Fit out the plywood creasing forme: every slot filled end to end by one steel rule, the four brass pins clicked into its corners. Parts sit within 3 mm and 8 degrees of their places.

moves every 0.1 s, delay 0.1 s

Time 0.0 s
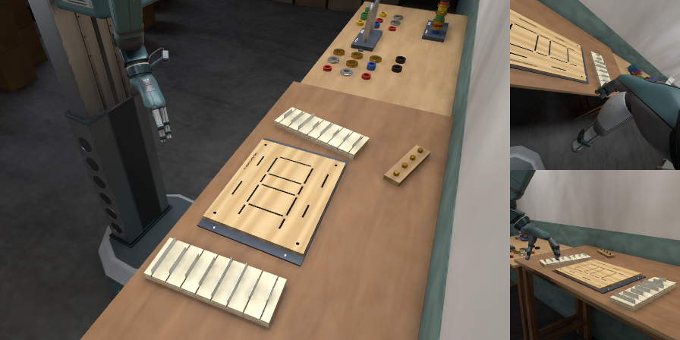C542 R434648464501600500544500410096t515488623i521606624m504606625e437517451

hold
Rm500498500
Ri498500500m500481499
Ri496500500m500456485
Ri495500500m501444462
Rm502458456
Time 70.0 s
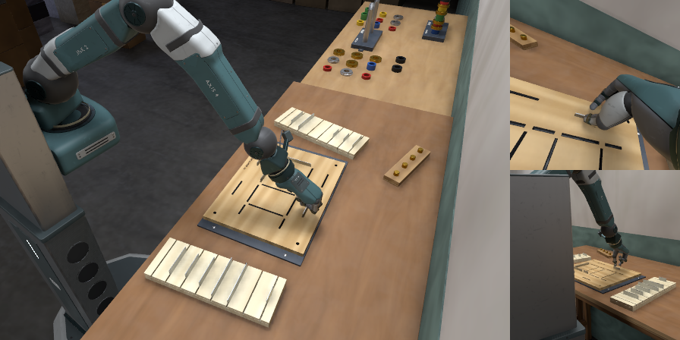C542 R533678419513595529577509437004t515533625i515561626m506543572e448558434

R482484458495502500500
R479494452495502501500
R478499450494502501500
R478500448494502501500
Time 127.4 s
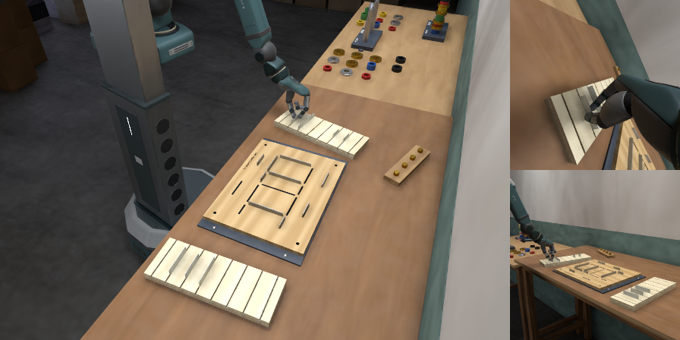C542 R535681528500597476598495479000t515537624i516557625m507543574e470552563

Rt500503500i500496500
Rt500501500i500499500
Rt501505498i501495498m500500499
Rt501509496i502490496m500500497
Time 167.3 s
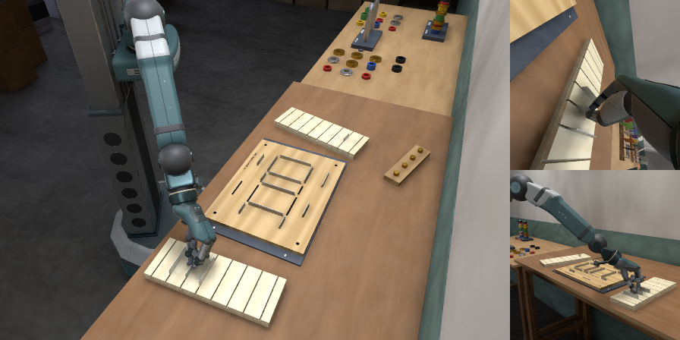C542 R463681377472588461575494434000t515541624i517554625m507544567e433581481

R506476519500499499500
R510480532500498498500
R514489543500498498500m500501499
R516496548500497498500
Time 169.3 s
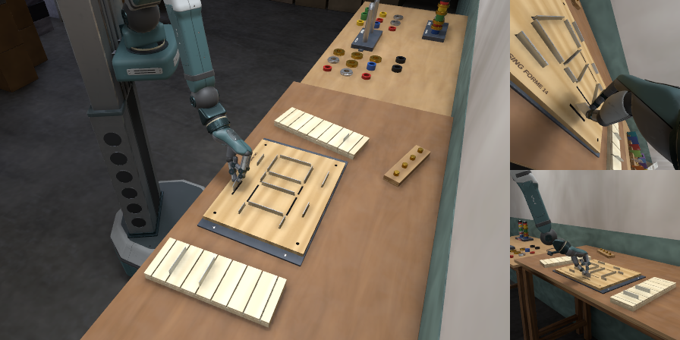C542 R486677444491590457585485450000t515542624i517554625m507545563e445551505

R500500499502501500500
R500500498505503500500
R500500497507504500500
R499500497508505500500
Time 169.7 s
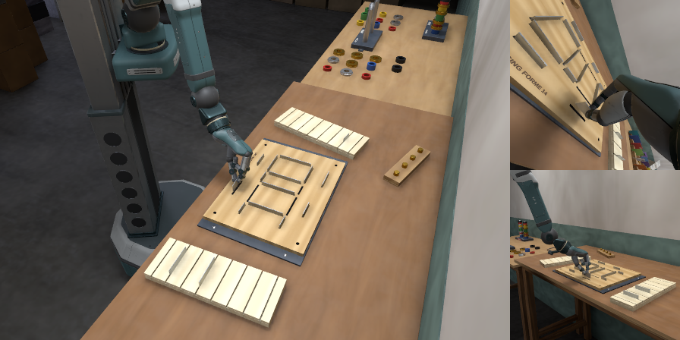C542 R486678443491591461584486448000t516542624i517554625m507545563e445551505

R499500497507505500500
R500501498505503500500
R500501499502502500500
hold
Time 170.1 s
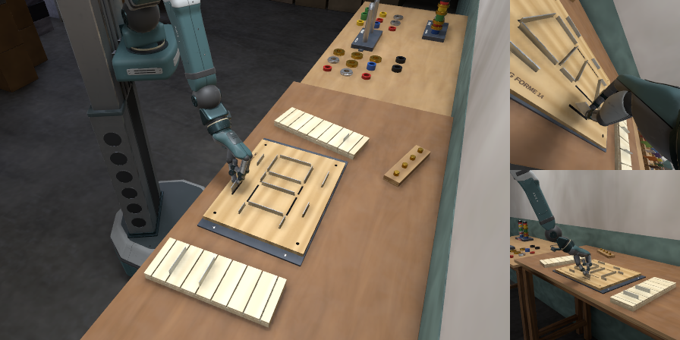C542 R486678443488595470581492442000t516542624i517554625m507545563e444551505

hold
R500500500500500500500
hold
R500500501499499500500
R500500502497497501500
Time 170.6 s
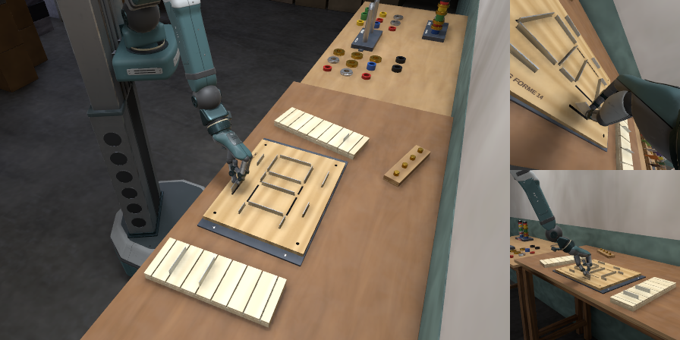C542 R486678443489595471581492441000t516542624i517554625m507545563e444551505

R500500502496497501500
R500500501497497501500
R500501501
R500502501
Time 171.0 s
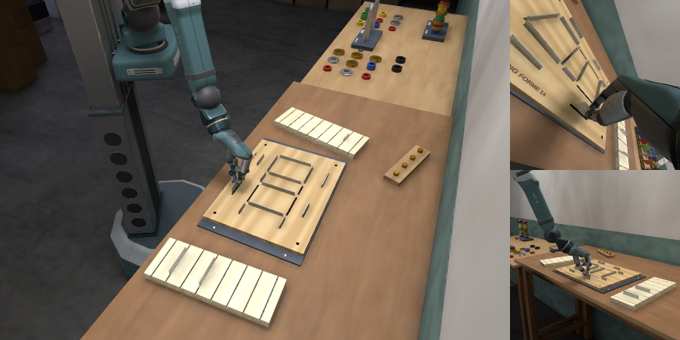C542 R485678443488593466583490445000t516542624i517554625m507545563e444551505

R500503500
R500504500
R500504499
R500504499
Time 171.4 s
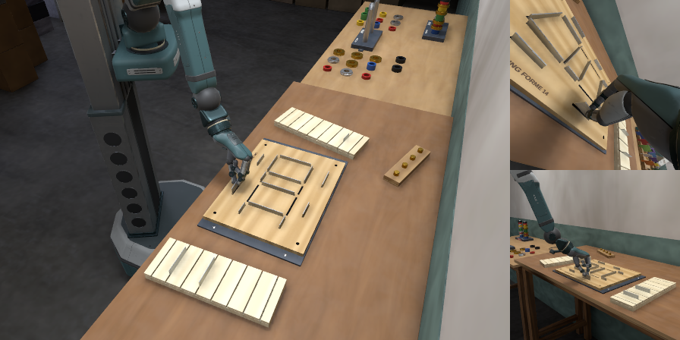C542 R485680443488593466583491445000t516542624i517554625m507545563e445552504

R500505499
R500506500
R500504500
R500502501
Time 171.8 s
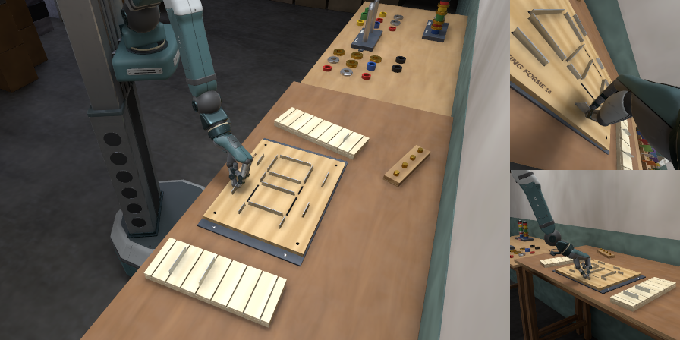C542 R486682443488593466583491445000t516542624i517554625m507545563e445554503

R500501501
R500502501
hold
hold
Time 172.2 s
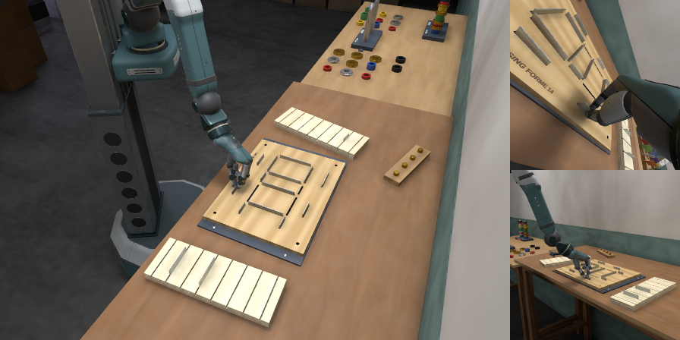C542 R486683443488593466583490445000t516542624i517554625m507545563e446554503

hold
R500499500t501504498i501495498
Rt500499500i500499500
R500499500t500498500i500502500
Rt500496500i499504500
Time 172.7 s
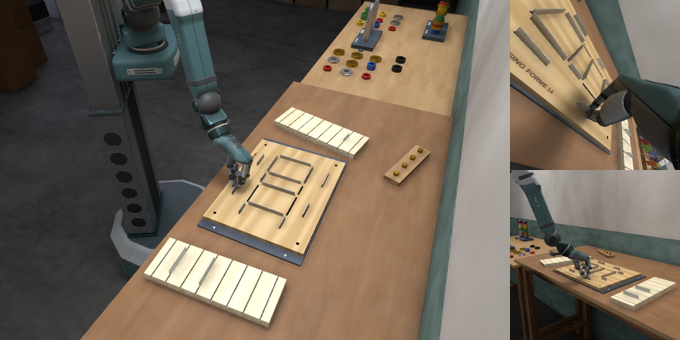C542 R486682443488593466583490445000t516541624i517554625m507545563e446554503

hold
hold
Rt500497500i500502500m500500502
Rt500497501i500502501m500499507
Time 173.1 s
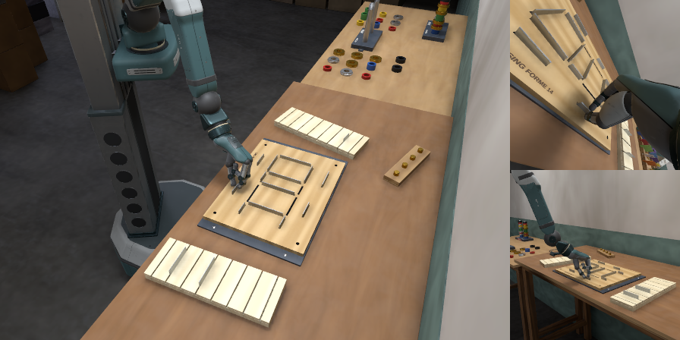C542 R486682443488593466583490445000t516537624i516558625m507545563e446554503

Rm500499505
R500498500t499498501i499502501
R500490500i499501500m499499504
R499481498
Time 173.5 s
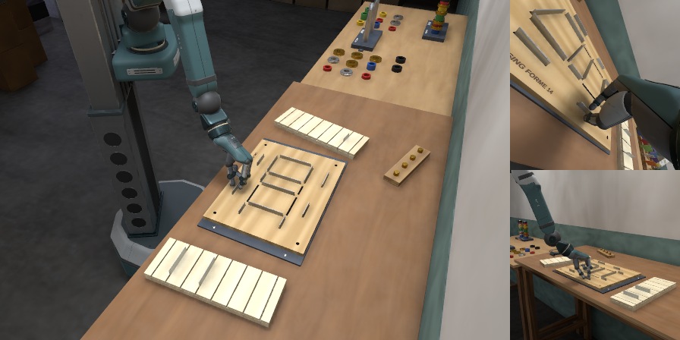C542 R486682443488593466583490445003t515534625i516560626m507544568e445554503

R494476488499502500500
R488476476499503501500m500500502
R483483465499505502500m500501502
R479492458499506502500
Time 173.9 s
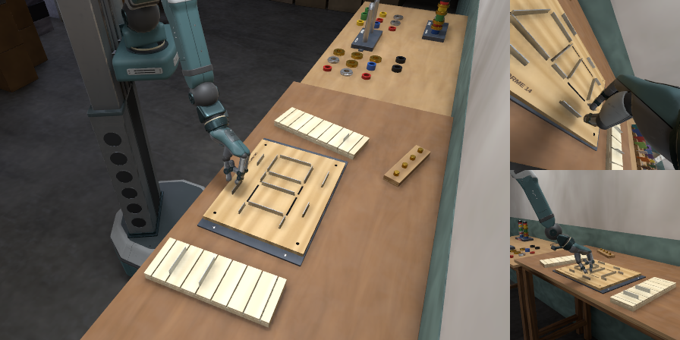C542 R483673438487593466582490443003t515533625i515561626m506542572e441548506

R477498454499506502500
R477499453498505502500
R477500454498505502500
R476500455498504502500
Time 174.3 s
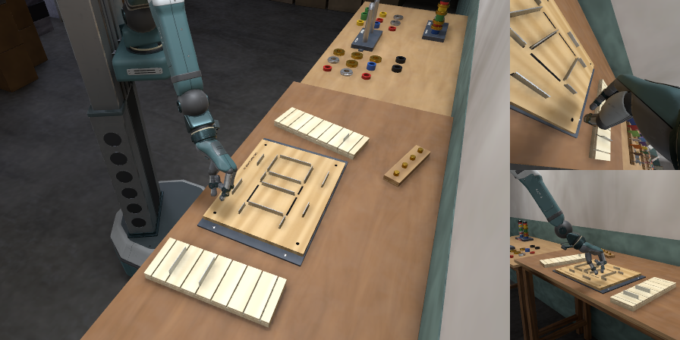C542 R475671422482592466578492438004t515533625i515561626m506543574e436552499

R476500454498504503500
R476500454499504502500
R477501455499504502500
R478502457498503502500
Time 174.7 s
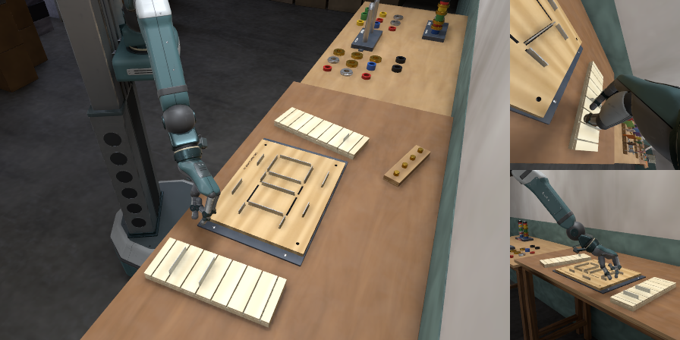C542 R464671400476591466573493432004t515533625i515561626m506543574e432560492

R481504463498502502500
R484507469499502502500
R490510480
R494512489499501500500
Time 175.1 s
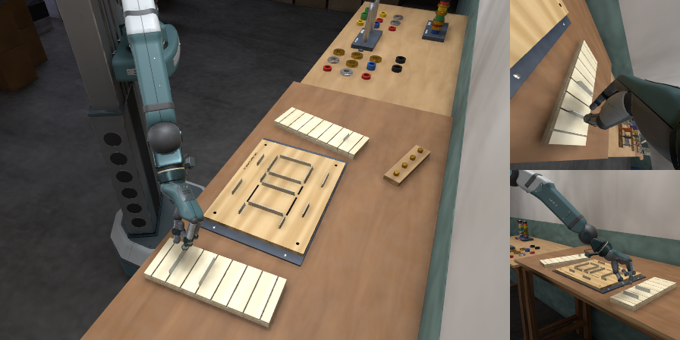C542 R457672385473590465571494430004t515533625i515561626m506543574e429569485

R498508496
R499503499
hold
hold
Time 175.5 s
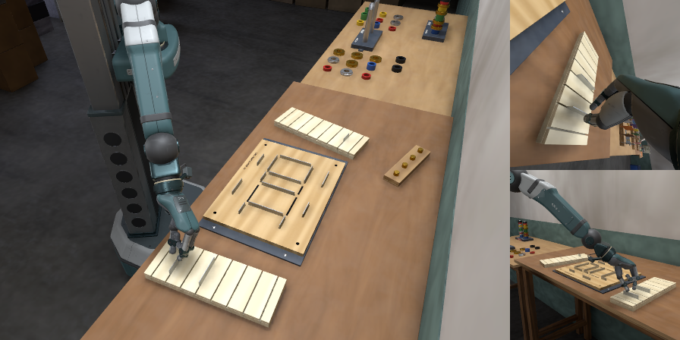C542 R455676380472589465570494429004t515533625i515561626m506543574e429574483

hold
hold
hold
hold
R500505500
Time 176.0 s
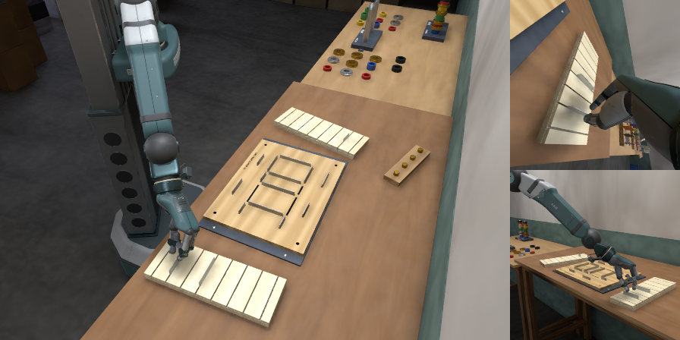C542 R455676380472589465570494429004t515533625i515561626m506543574e429574483

R500510500
R500512500
R500510500
R500505500
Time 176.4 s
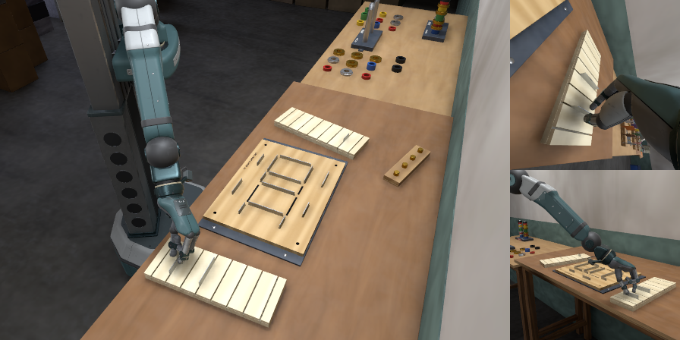C542 R455679380472589465570494429004t515533625i515561626m506543574e429576482

hold
hold
Rt501507500i501494500
hold
Rt500507500i501494500
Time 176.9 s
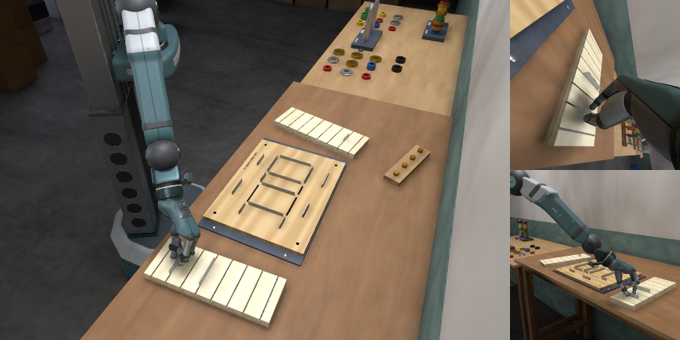C542 R455681380472589465570494429002t515534625i516560626m506543574e429577482

Rt500506499i501494499
Rt500505498
Rt501509497i501492497m500500498
Rt501512495i502488495m500500497
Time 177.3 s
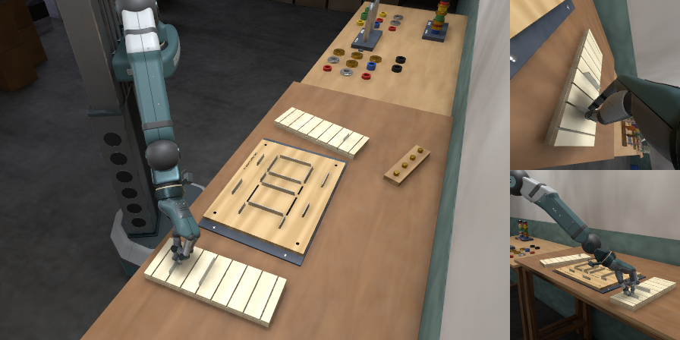C542 R455681380472589465570494429000t515540625i517555626m506543574e429577482

Rm500500497
Rt502513496m500500497
R500495501m500500497
R500487501m500500497
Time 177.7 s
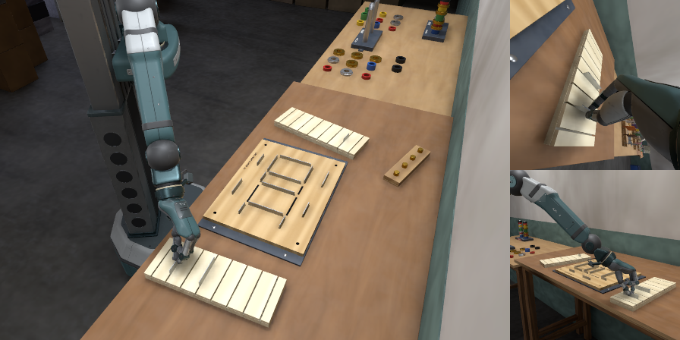C542 R455681380472589465570494429000t515541624i517553625m506543570e429577482

R504480506500499500500
R512477516500498499500m500500497
R520480527500497498500
R526488536500497498500
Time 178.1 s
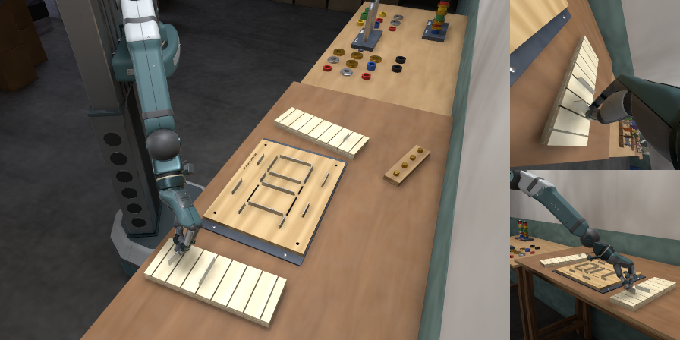C542 R456675382472589465571494430000t516542624i517554625m506544568e429570485

R530496541500496497500t501511496m500500497
R531499542501495497500
R531500542501495497500
R531500542501495497500m500501499
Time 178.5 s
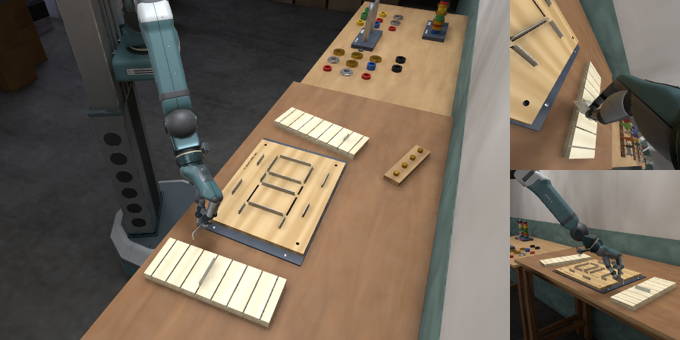C542 R469671400478590463575491434000t516542624i517554625m506544564e434560492

R531500543501494497500
R532500543501494497500
R532501542501494497500
R531501541501494497500
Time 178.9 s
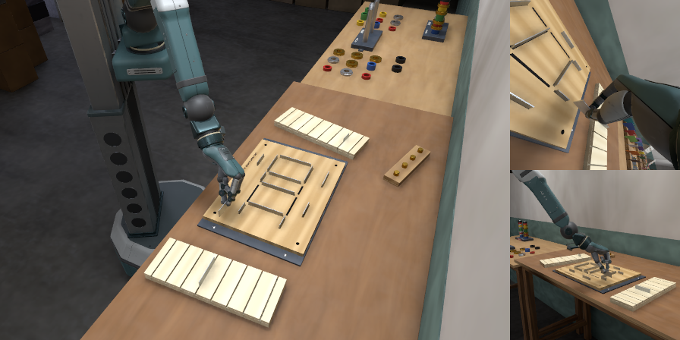C542 R482671418485591462579488440000t516542624i517554625m506545563e440554499

R528504538501494498500
R525507533501495498500
R519511524501496498500
R511514514
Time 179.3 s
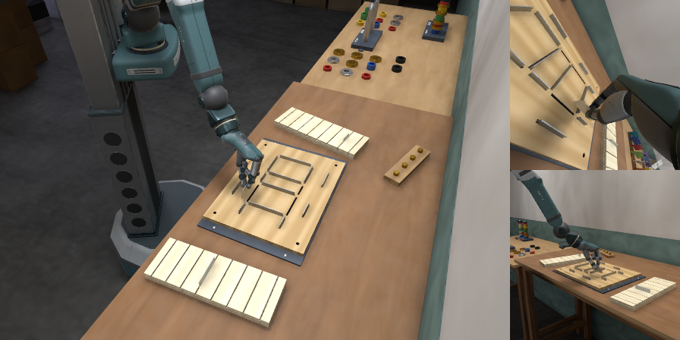C542 R494672434492592462584486447000t516542624i517554625m506545563e445552505

R506512507
hold
R501501501
R500499501500500500500
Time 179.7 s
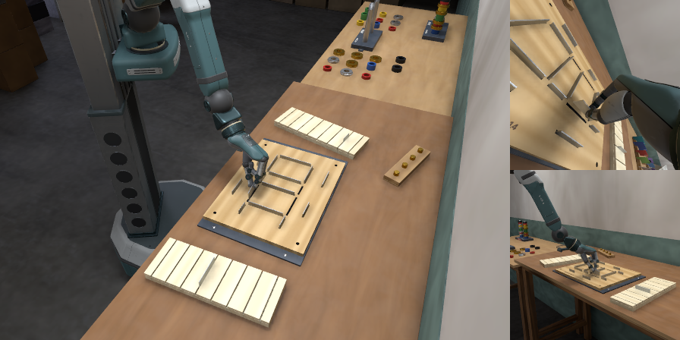C542 R497677438493592462585485449000t516542624i517554625m506545563e448555504

hold
R500500500501500500500
R500500499503501501500
R500500498505502501500
R499499498506503500500
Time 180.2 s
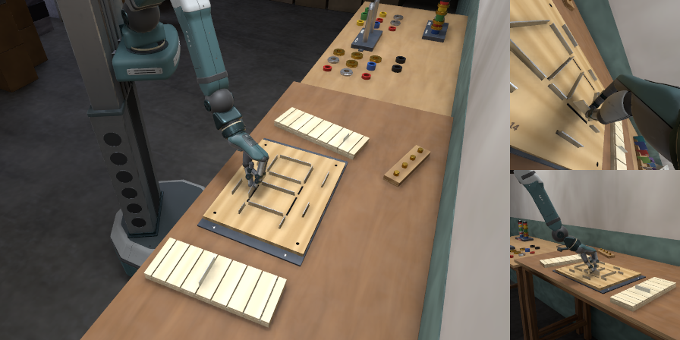C542 R497677438492593464584487448000t516542624i517554625m506545563e448554505

R499499498506504500500
R499500498505503501500
R500501498503502501500
R500502499
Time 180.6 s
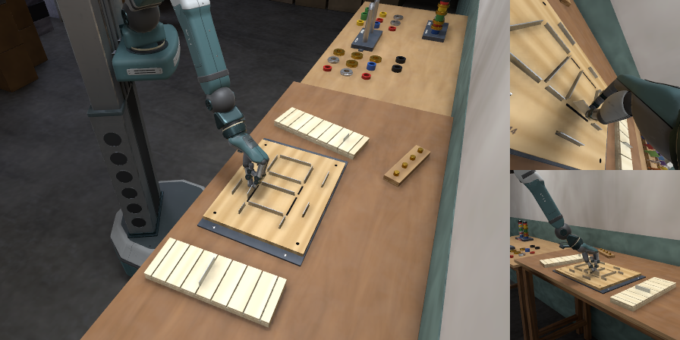C542 R497677438491595471582491443000t516542624i517554625m506545563e448554504

R500503500
R500504500500500500500t502511496
R500505500
R500506500
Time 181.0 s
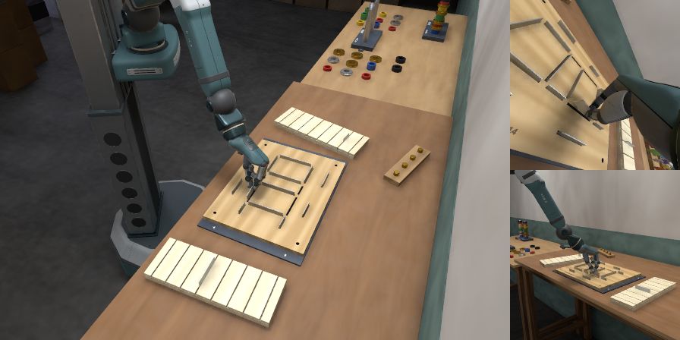C542 R497678437490596474581493442000t516542624i517554625m506545563e448555504

R500507500
R500506500
R500503500
hold
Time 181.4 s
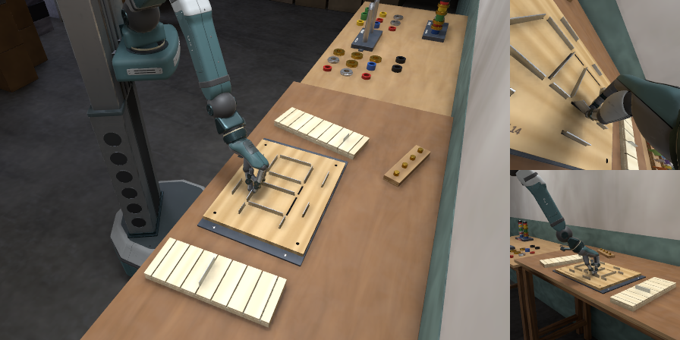C542 R497681437490596474581493442000t516542624i517554625m506545563e449557503

R500501501
R500504501
R501504501
R500503501
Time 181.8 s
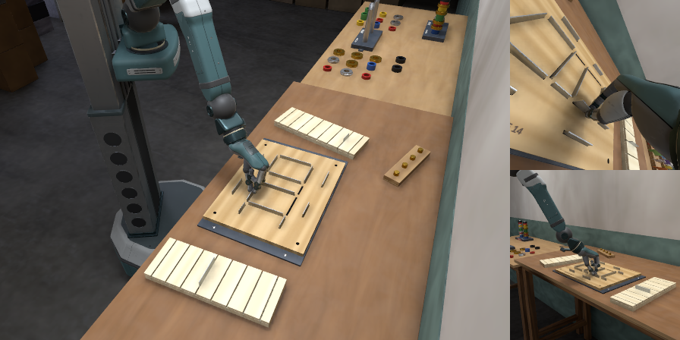C542 R497682438490596473581493443000t516542624i517554625m506545563e449557502

hold
hold
hold
Rt501505498i501494498
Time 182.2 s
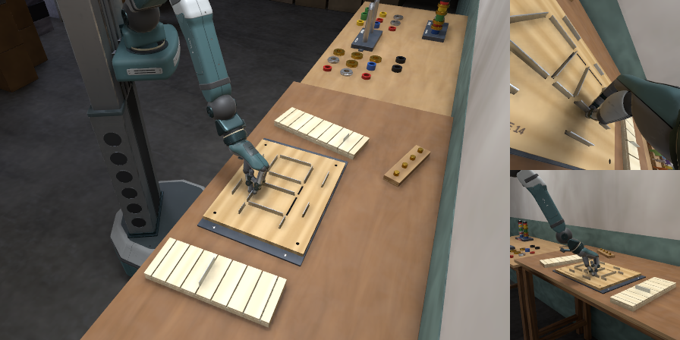C542 R497683438490596473582493443000t516542624i517554625m506545563e449558502

R500499500t500499500i500499500
Rt500498500i500502500
Rt500496500i499504500
Rt500493500i499507500m500500502
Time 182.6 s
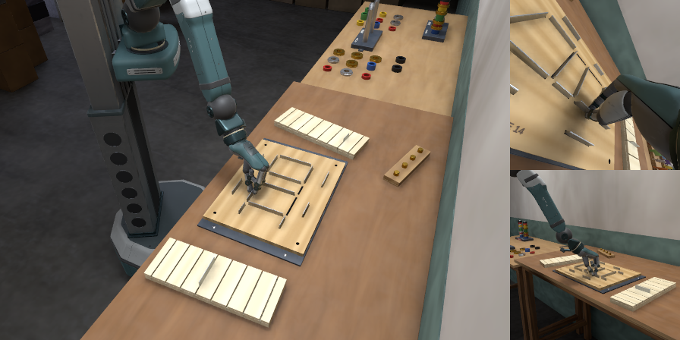C542 R497682438490596474582493443000t516541625i517555626m506545563e449558502

Rt500493500i499507500m500499505
Ri499503500m500499504
Rt500498500m500499507
Rm500500504
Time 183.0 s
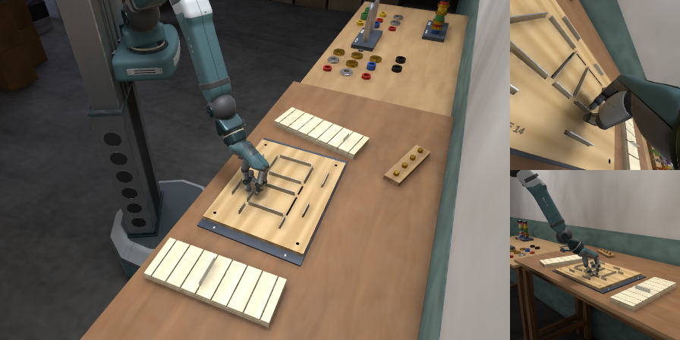C542 R497682438490596474582493443004t516533625i516562626m506544567e449558502

R500499500i500499500m500501504
R500497500m500500502
R500490500m500500502
R499482498t499500500m500500502
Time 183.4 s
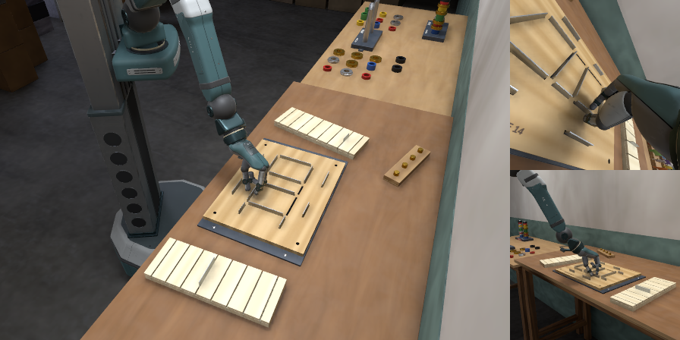C542 R497682438490596474582493443005t516533625i516561626m506544572e449557502

R496476488499501500500m500500502
R491476476499503501500
R486483464500505501500
R483492456499505501500
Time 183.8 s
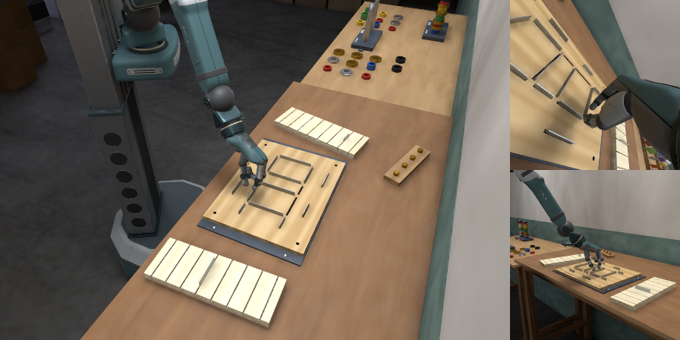C542 R495673433489596473580493441004t515533625i516561626m506544574e446553504

R482498453499505501500
R481500452499505502500
R481500452498505502500
R481500452498504501500
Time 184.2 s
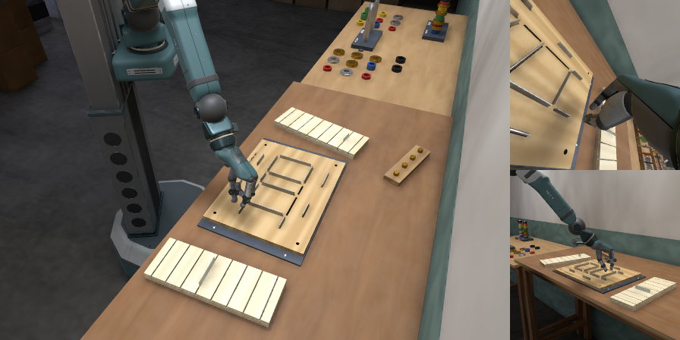C542 R488671413485595473576494435004t515533625i516561626m506543574e442558497

R481500453498504501500
R481500453499504501500
R481500454499504501500
R482502456498503501500
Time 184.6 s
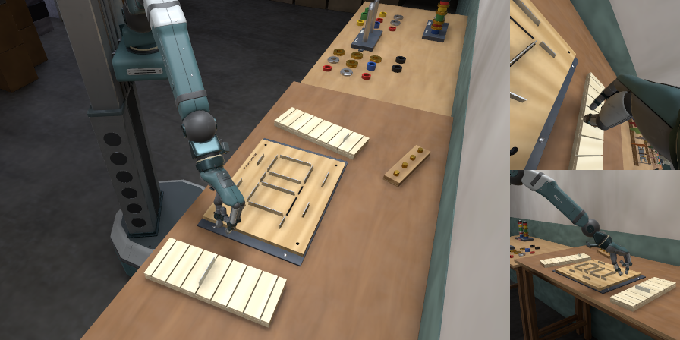C542 R480671393481594473572494430004t515533625i516561626m506543574e438568489

R485505461498502501500
R487508468499502501500
R492510479
R495511489
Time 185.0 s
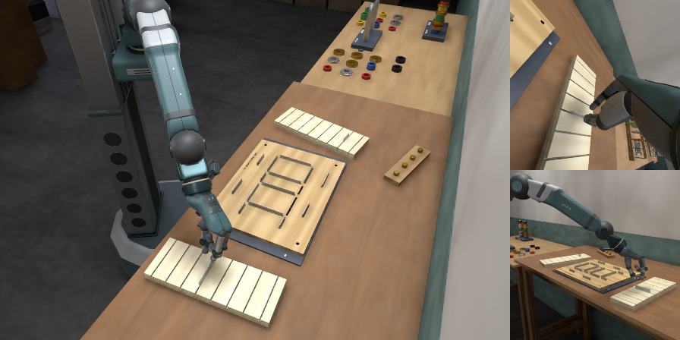C542 R473673376478594473569495427004t515533625i516561626m506543574e436582482

R498508496499500500500
R499503499
hold
hold
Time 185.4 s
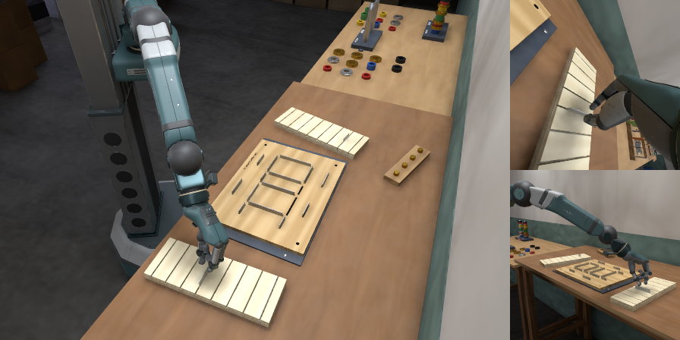C542 R472676373478593472568495427004t515533625i516561626m506543574e435587480

R500505500
R500510500
R500512500
R500509500
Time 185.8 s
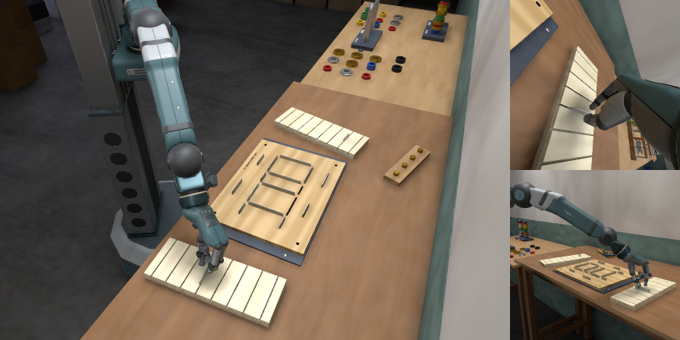C542 R472679373478593472568495427004t515533625i516561626m506543574e435589480

R500505500
hold
hold
Rt500506500i500495500
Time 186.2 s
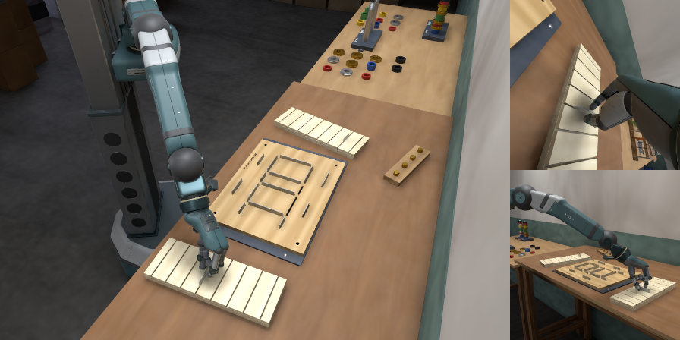C542 R472681373478593472568495427004t515533625i516561626m506543574e435591480

hold
Rt500506500i500494500
Rt500505500i501494500
Rt500505500i501494500
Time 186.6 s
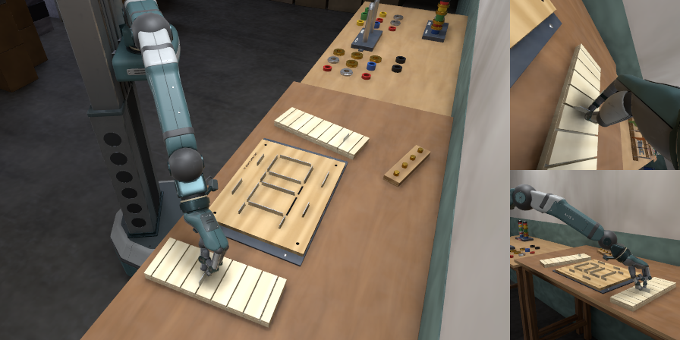C542 R472681373478593472568494427000t515538625i516556626m506543574e435591480

Rt501504498i501495498
Rt501508496i501491496m500500497
Rt502513495i502489495
Rt502514495i502492496m500500497
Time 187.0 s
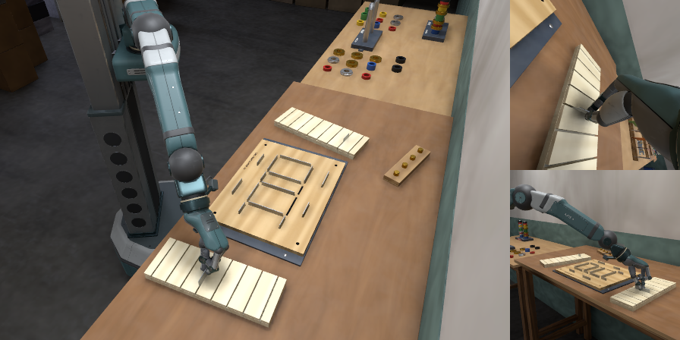C542 R472681373478593472568494427000t515538624i517551625m506544573e435591480

R499498501i501493496m500500497
R499491501t502513496m500500497
R501482502t502513495m500500497
R510477510500499499500
